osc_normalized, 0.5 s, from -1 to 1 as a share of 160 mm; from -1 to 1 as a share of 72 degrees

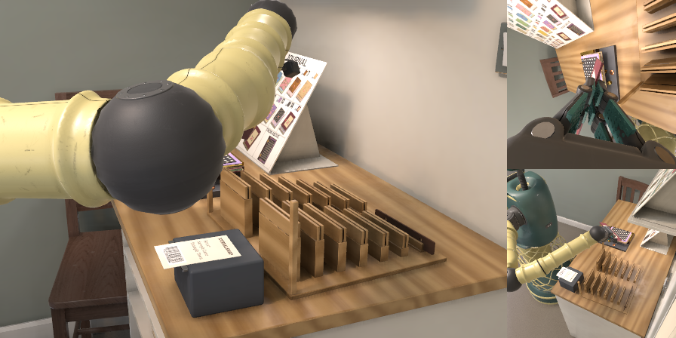R 671 111 230, -13 73 -67, -34 -67 -66, 2. Base. Camera 505 -993 463, 17 93 -31, 98 -18 0

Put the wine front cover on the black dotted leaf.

[-0.074, 0.634, -0.350, 0.268, -0.199, 0.151, 1.00, 0.000, 0.000, 0.000]
